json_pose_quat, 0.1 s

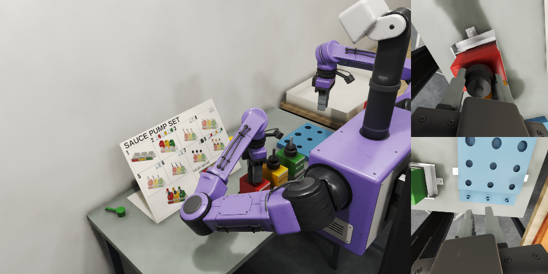R 385 -350 220, 0 0 -100, 26 -97 0, 20. L 386 52 129, 0 0 -100, 86 -52 0, 45. Base. Camera -245 817 925, 63 -56 -54, -69 -72 -7
{"right": {"position": [0.385, -0.350, 0.220], "rotation": [0.001, -0.991, -0.130, 0.000], "gripper": 0.020}, "left": {"position": [0.386, 0.052, 0.129], "rotation": [0.000, 0.871, 0.491, 0.001], "gripper": 0.045}, "base": [0.000, 0.000, 0.000]}

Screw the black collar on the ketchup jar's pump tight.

{"left": {"gripper": 0.060}}
